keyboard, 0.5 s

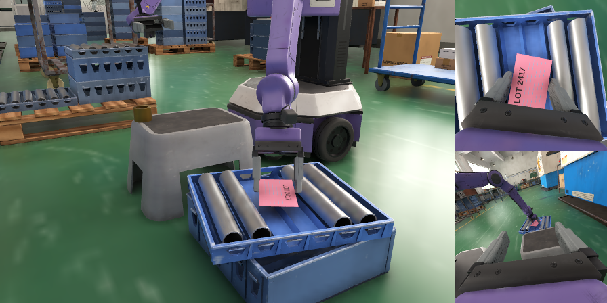R -236 27 1289, 48 7 -88, -88 8 -47, 94. L 102 336 698, -3 88 -47, -100 0 6, 76. Camera 496, 0 34 94, 100 1 0

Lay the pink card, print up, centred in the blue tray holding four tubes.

L> f9 x1
